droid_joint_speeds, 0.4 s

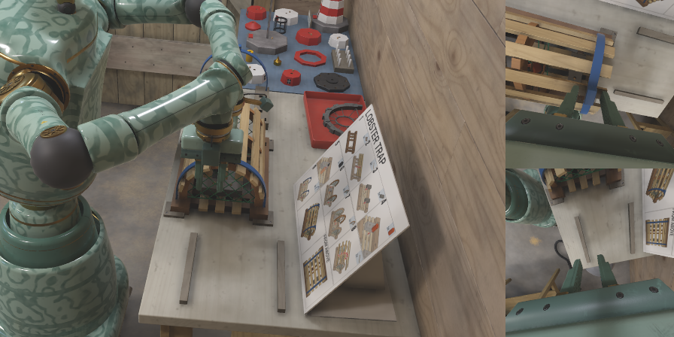R joints 136 62 -110 112 -110 114 -80, 461 -307 228, 0 1 -100, 100 0 0, 29. L joints 117 -10 -98 71 -105 102 47, 480 -116 162, 0 0 -100, 0 -100 0, 40. Torso joints 227. Base. Camera 506 -1212 956, 3 80 -60, 100 3 9

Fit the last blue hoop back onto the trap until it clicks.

[0.00, 0.00, 0.00, 0.00, 0.00, 0.00, 0.00, 0.74, 0.15, 0.02, 0.05, -0.03, 0.07, 0.12, -0.11, 0.63, 0.000, 0.000, 0.000, 0.000]
